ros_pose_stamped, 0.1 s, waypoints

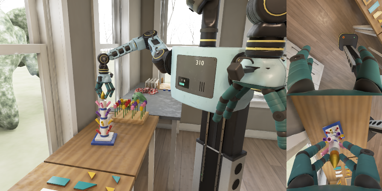R 253 -574 292, 1 2 -100, -57 82 1, 40, tips 19 -28 131, 19 28 131, -19 20 130, -19 -18 130. L 296 332 449, 0 0 -100, 0 -100 0, 112, tips 19 66 131, 19 -66 131, -19 -66 131, -19 66 131. Base. Camera 670 518 604, -52 -81 -26, -84 53 1
right_pose: {position: {x: 0.2527, y: -0.5735, z: 0.2925}, orientation: {x: -0.298, y: 0.954, z: 0.008, w: 0.007}}
right_gripper: {position: 0.0403}
right_thumb: {thumb_x: 0.0186, thumb_y: -0.0283, thumb_z: 0.1311}
right_index: {index_x: 0.0186, index_y: 0.0283, index_z: 0.1308}
right_middle: {middle_x: -0.0186, middle_y: 0.0195, middle_z: 0.1303}
right_ring: {ring_x: -0.0186, ring_y: -0.0184, ring_z: 0.1301}
left_pose: {position: {x: 0.2961, y: 0.3317, z: 0.4494}, orientation: {x: -1.000, y: 0.000, z: 0.001, w: 0.001}}
left_gripper: {position: 0.1117}
left_thumb: {thumb_x: 0.0186, thumb_y: 0.0661, thumb_z: 0.1310}
left_index: {index_x: 0.0186, index_y: -0.0661, index_z: 0.1310}
left_middle: {middle_x: -0.0186, middle_y: -0.0661, middle_z: 0.1310}
left_ring: {ring_x: -0.0186, ring_y: 0.0661, ring_z: 0.1310}
base: {forward: 0.0000, left: 0.0000, turn_left: 0.000}

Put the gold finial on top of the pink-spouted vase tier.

right_pose: {position: {x: 0.2521, y: -0.5726, z: 0.2905}, orientation: {x: -0.246, y: 0.969, z: 0.007, w: 0.007}}
right_gripper: {position: 0.0407}
right_thumb: {thumb_x: 0.0182, thumb_y: -0.0280, thumb_z: 0.1306}
right_index: {index_x: 0.0186, index_y: 0.0285, index_z: 0.1309}
right_middle: {middle_x: -0.0186, middle_y: 0.0023, middle_z: 0.1238}
right_ring: {ring_x: -0.0186, ring_y: -0.0011, ring_z: 0.1234}
left_pose: {position: {x: 0.2970, y: 0.3309, z: 0.4490}, orientation: {x: -1.000, y: 0.000, z: 0.001, w: 0.001}}
